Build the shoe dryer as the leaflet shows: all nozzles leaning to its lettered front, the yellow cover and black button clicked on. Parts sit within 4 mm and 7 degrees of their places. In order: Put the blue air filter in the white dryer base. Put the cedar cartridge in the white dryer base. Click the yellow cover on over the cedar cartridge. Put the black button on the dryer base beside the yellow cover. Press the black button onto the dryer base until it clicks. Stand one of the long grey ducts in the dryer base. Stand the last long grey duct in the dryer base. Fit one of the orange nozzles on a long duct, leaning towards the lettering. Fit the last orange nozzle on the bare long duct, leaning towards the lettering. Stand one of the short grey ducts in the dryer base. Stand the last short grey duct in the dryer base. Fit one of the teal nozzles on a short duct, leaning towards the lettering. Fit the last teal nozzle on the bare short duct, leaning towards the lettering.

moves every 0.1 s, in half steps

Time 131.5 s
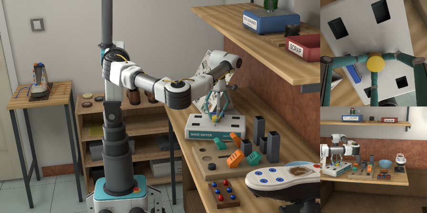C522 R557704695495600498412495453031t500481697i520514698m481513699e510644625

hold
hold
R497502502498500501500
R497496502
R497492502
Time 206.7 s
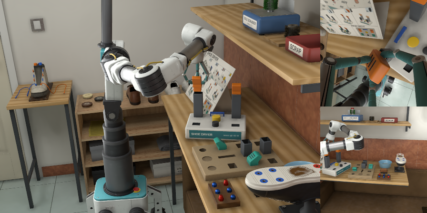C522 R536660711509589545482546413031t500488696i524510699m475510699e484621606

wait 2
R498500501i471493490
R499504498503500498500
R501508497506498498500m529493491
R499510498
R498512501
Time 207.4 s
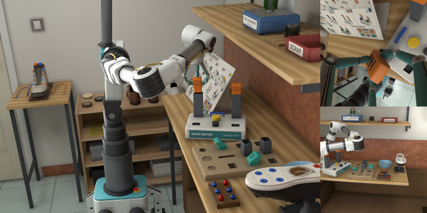C522 R537661710510587548483549414031t500488696i524510699m475510699e483622605

R498512501
R498514504
R497514502m530494491
R497514502
R498514501
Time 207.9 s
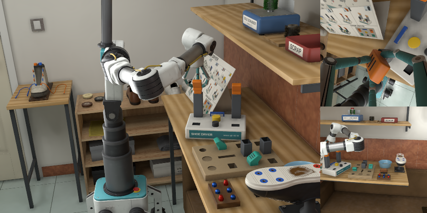C522 R537664710510587548483549414031t500488696i524510699m476511699e482624605

R498512501
R499514503
R498514504
R498514504t500504499
R497514502
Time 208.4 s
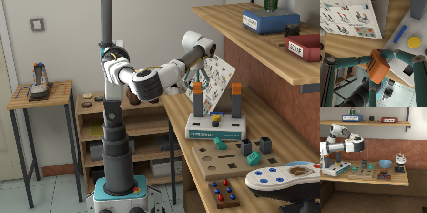C522 R537668711510587548483549414031t500488696i524510699m476511699e481625605

R498512501
R498514501
R498498501i470494491m529493491
hold
hold
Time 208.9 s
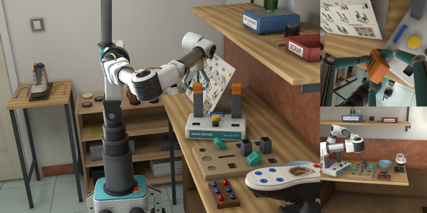C522 R537668710510587548483549415031t500486697i524509699m475509699e481625604

R498498504
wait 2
Ri473492491m527491491
Rt500502500i486498497m514497497
R498496501t500499500i500501500m500501500
Ri501501500m499501500
R498496501t500498500i501501500m499501500
Rt500498500i501501500m499501500
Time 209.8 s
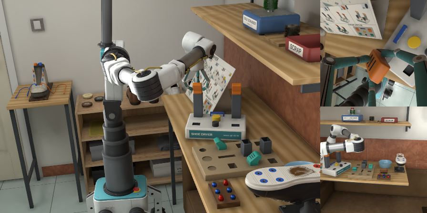C522 R537668710510587548483549414035t500485697i526510699m473510699e481625604

R498492501t500497500i502501500m498502500
R495476493t500486501i506506500m494506500
R493460483t500483502i507507500m493507500
R492448471t500486502i503505500m497505500
R491448462500502500500t500493501i500502500m501502500
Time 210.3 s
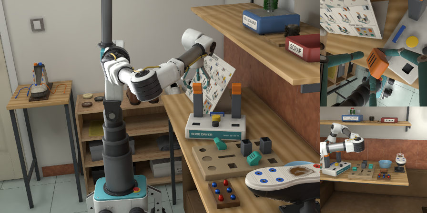C522 R536663708510587548483549414059t500467699i533517699m467518699e480624604

R502462446499506503500
R510478426500514507500
R529500400502526513500
R541514383502540518500t500499500i500501500
R555528375502548518500
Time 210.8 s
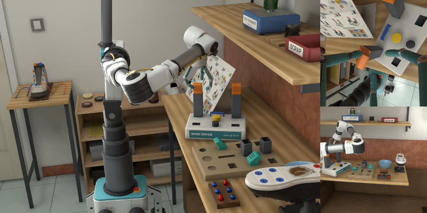C522 R540660693511587548471549418060t500464699i532518699m468518699e471626601

R565536376501554516500
R573544380501552512500
R579548385498552508500
R581552389497550507500
R587554393496548505500
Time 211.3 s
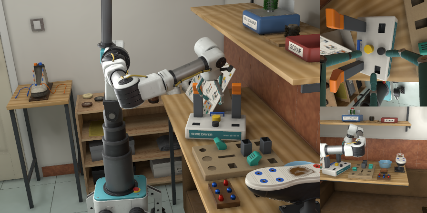C522 R555668669519588544441545434060t500464699i532519699m468518699e465629598

R589554396496544505500e510502500
R594554400493542505500e526496506
R596554403490540507500e542494512
R599554408487540509500e560500520
R602556411486542515500e580498528
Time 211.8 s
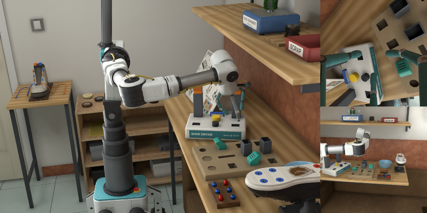C522 R574680648525591534422540452060t500464699i532519699m468518699e471628600

R606558418482544520500e600494541
R611564424474548530500
R613568435467548537500
R602568455463548542500
R582568475465542541500
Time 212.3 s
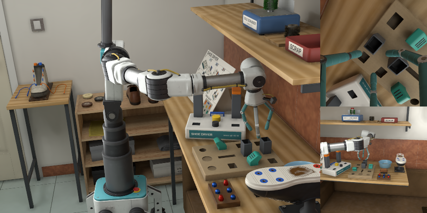C522 R595694631513598513405516474060t500464699i532519699m468518699e496626613

R552564491473530531500
R526556499482518517500
R508540502
hold
hold
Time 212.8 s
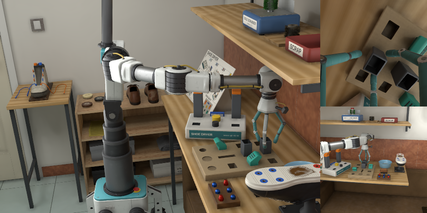C522 R601704629500600500401500486060t500464699i532519699m468518699e511628625

hold
hold
hold
Rt500502500i498499500m502499500
Rt500508500i493496500m507496500
Rt500511500i490494500m510494500
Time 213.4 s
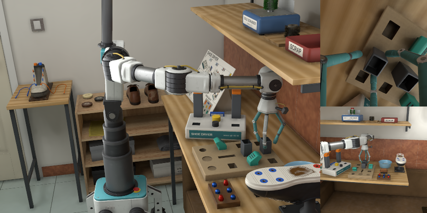C522 R601705629500600500401500486054t500467699i529517699m471517699e511628625

Rt500511500i490494500m510494500
Rt500511500i501501500m499501500
Rt500511500
Rt500501499i493497498m507498498
Rt500503498i482490496m517491496
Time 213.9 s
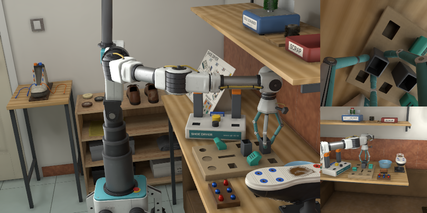C522 R601705629500600500401500486041t500483699i528516700m472515700e511628625

Rt500511495i474486492m525486493
Rt500515494i472487491m528487491
Rt500515495
Rt500513496
R498492501
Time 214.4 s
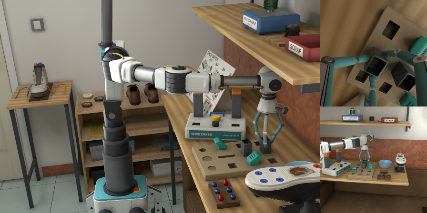C522 R601705629500600500401500486036t500483697i526512699m474512699e511628625

R497474502
R498452504500502500500
R492430510503514491500
R488420518508528480500
R480428528516548470500
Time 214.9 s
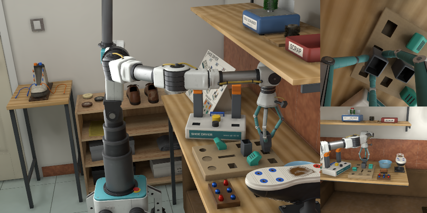C522 R601697630504600501400504492036t500483697i526512699m474512699e508625623

R473442538521566464500i472488491m528489491
R469460550528580464500
R468472560533586467500
R467478569538590474500e423510451
R465484577541590482500
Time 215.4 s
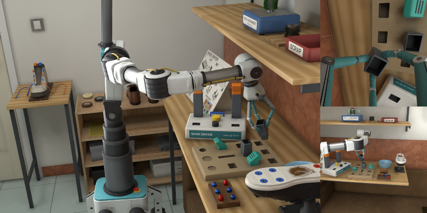C522 R598689640530595509413523543036t500483697i526512699m475512699e490626609

R465486587542592491500
R462490594543592500500
R459492600540592509500
R456494605537592518500
R452494608530592530500e544482526
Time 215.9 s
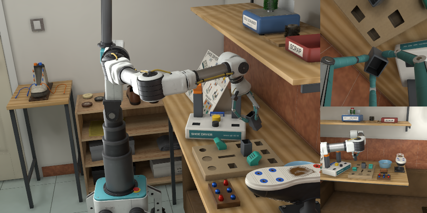C522 R591687657538592513455506589036t500483697i526512699m475512699e485626606

R450496607525590541500t500512497i471489491m529489491e562476538
R446500602515584550500
R445504590505576557500
R454504570498558554500
R465504548494540545500
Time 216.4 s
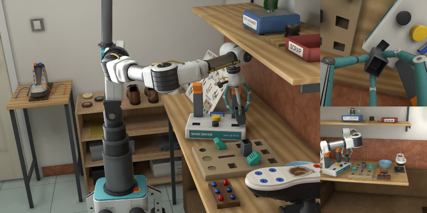C522 R581688675516598508506491599036t500483698i526512699m475512699e500621616

R478504527495522528500
hold
hold
hold
Rt500511496i471490490m529490490
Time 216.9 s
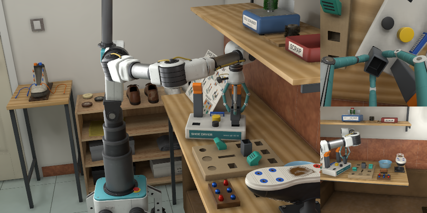C522 R577689679501600504520496598036t500483698i526512699m475512699e505620621

hold
hold
R498496501500500500500
R498498501
R501500502501500502500
R501506502
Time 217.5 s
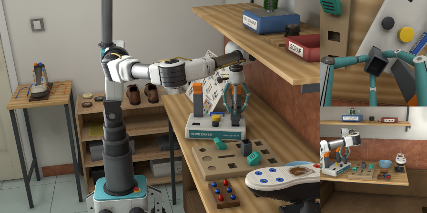C522 R577689679501600504520496598036t500483697i526513699m475513699e506620621

R501510502
R499512503
R497512502
R497512502
R497512502t500510497i470490490m530491490
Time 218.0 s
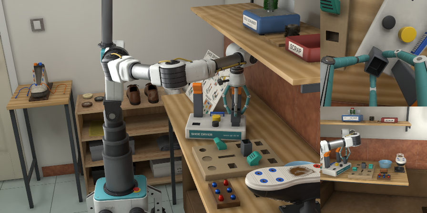C522 R577692679500600505520495598036t500483697i526513699m475513699e506621621

R498512501
R498514501
R498514501
R497514502
R497512502
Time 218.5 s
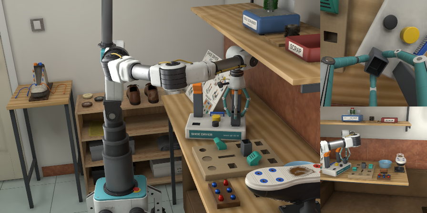C522 R577695679500600505520495598036t500483697i526513699m475513699e506623621

R497512502
R498512501
R498512501
R498514501
R498518501
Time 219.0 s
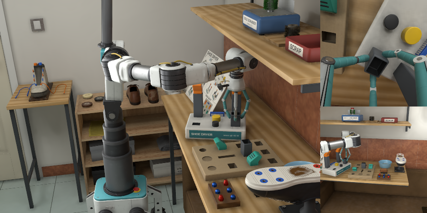C522 R577697679501600505520495598036t500483697i526513699m475513699e506623621

R498522501
R498498501
R498496501t500509498i469491491
Rt500512496i473487492m526486492
hold
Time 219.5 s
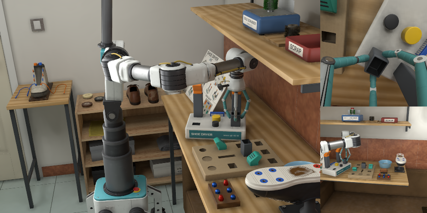C522 R577697679500600505520495598036t500483697i526513699m475513699e506624621

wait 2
R497496502t500507498i486494497m514494497
Rt500501500i500500501m500500501
R498494501500502500500t500499500i501500500m499500500
Rt500498500i501501500m499501500
Rt500498500i501501499m499501499
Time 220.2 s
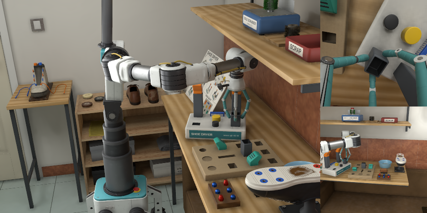C522 R577697679500600505521495598041t500481698i528513700m472513699e506623621

R498492504500500500500t500497500i502501500m498501500
R497478502t500487501i506505500m494505500
R496464498500496500500t500485501m494505500
R497456485499482498500t500488501i503504500m497504500
R497458471499466496500t500495501i499501500m501501500
